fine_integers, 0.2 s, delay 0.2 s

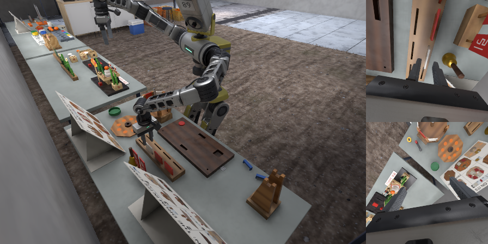R 510 -210 472, 0 0 -100, 34 94 0, 110. L 487 290 107, 0 0 -100, 97 25 0, 29. Base. Camera 623 1008 800, -33 -70 -63, -90 43 -1
50961,-20970,47217,-5474,-30917,-36,11000,48713,28991,10683,19279,24792,-35,2885,0,0,0

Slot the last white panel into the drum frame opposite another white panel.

50964,-20963,47216,-5473,-30916,-36,11000,48656,28896,8899,19290,24784,-30,2885,-1,-4,-1
